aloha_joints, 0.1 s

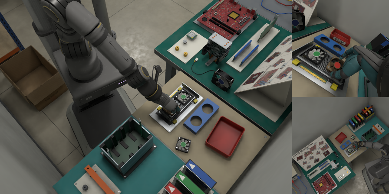R joints 20 12 45 130 45 3 -33, 419 215 54, -9 29 -95, 96 28 0, 30, tips 12 8 105, 13 65 105, 6 37 57. Torso joints 466. Base. Camera 774 -67 924, -44 22 -87, 49 87 -3
[0.345, 0.203, 0.781, 2.278, 0.785, 0.056, -0.570, 0.38, 0.012, 0.008, 0.105, 0.013, 0.065, 0.105, 0.006, 0.037, 0.057, 0.466, 0.000, 0.000, 0.000]

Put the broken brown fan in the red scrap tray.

[0.131, 0.156, 0.563, 2.205, 0.633, 0.154, -0.384, 0.20, 0.013, 0.023, 0.103, 0.014, 0.051, 0.103, 0.006, 0.037, 0.055, 0.466, 0.000, 0.000, 0.000]
